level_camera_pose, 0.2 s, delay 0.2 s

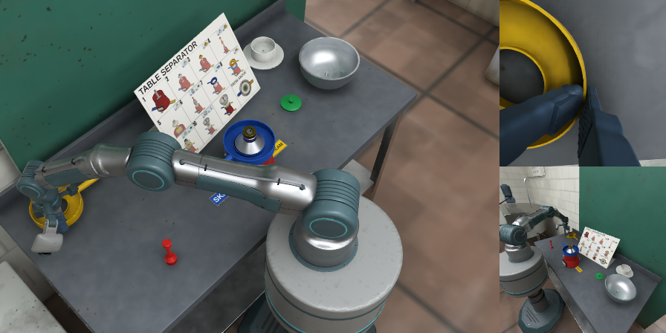R -552 1423 772, -2 100 -1, 39 0 -92, 2. Base. Camera 1442, 0 82 57, 100 0 0
R362856443498600499539500408002 B500500500

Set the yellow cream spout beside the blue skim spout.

R362853443498600500539500408000
